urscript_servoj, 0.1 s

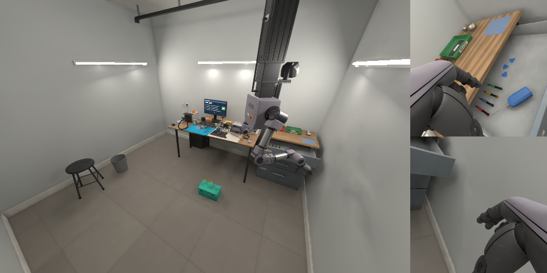R joints -28 12 125 15 -55 2, 342 -282 895, 6 10 -99, 99 10 7, 96, tips 15 -12 123, 26 105 124, 5 106 125, -16 106 122, -40 102 103. L joints -13 10 131 -8 -85 28, 380 339 992, 0 0 -100, -91 -41 0, 70, tips 15 12 123, 26 -103 125, 5 -43 74, -11 -40 66, -27 -38 59. Torso joints 567. Base. Camera -545 -1145 1731, 4 88 -47, 100 -5 0
servoj([-0.4875, 0.2140, 2.1834, 0.2651, -0.9649, 0.0320]) # right
rq_move(0) # right
set_thumb([0.015, -0.012, 0.123]) # right
set_index([0.026, 0.105, 0.124]) # right
set_middle([0.005, 0.106, 0.125]) # right
set_ring([-0.016, 0.106, 0.122]) # right
set_little([-0.040, 0.102, 0.103]) # right
servoj([-0.2264, 0.1748, 2.2914, -0.1319, -1.4917, 0.4844]) # left
rq_move(69) # left
set_thumb([0.015, 0.012, 0.123]) # left
set_index([0.026, -0.103, 0.125]) # left
set_middle([0.005, -0.043, 0.074]) # left
set_ring([-0.011, -0.040, 0.066]) # left
set_little([-0.027, -0.038, 0.059]) # left
set_torso([0.567])
set_base([0.000, 0.000, 0.0000])

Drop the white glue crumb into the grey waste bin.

servoj([-0.4904, 0.2085, 2.1845, 0.2623, -0.9638, 0.0290]) # right
servoj([-0.2314, 0.1792, 2.2950, -0.1298, -1.4910, 0.4877]) # left
rq_move(68) # left
set_index([0.026, -0.105, 0.125]) # left
set_ring([-0.012, -0.040, 0.066]) # left
set_base([-0.028, 0.024, 0.0549])
